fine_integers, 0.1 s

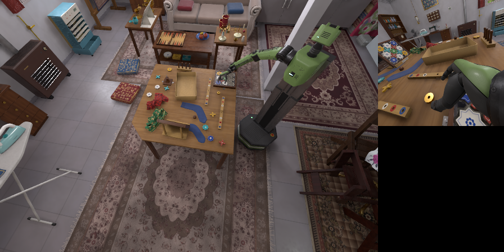R 263 -596 103, 59 49 -64, 63 -77 0, 43, tips 15 7 124, 15 86 126, 6 43 74, -10 40 66. Base. Camera 1373 269 1482, -28 -40 -87, -79 61 -3
26259,-59563,10266,-24614,-8772,-11481,4293,1512,681,12423,1482,8619,12551,625,4329,7410,-984,4031,6608,0,0,0

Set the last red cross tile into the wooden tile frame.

26354,-59532,10238,-24642,-8767,-11464,4296,1509,694,12425,1479,8598,12551,626,4330,7422,-994,4065,6542,2040,95,1028
